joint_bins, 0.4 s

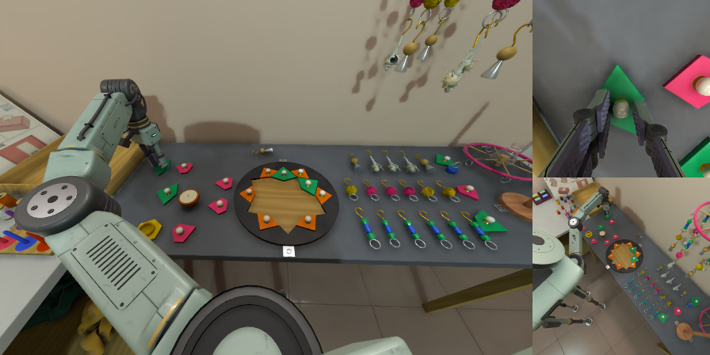R joints -51 99 83 56 -94 -101 29, 832 252 35, 0 0 -100, -57 -82 0, 25. Torso joints 608. Base. Head -13 45. Camera 236 -19 461, 69 -16 -70, -23 -97 0

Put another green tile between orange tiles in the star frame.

127 126 128 129 129 129 128 53 128 128 128 128 128 128
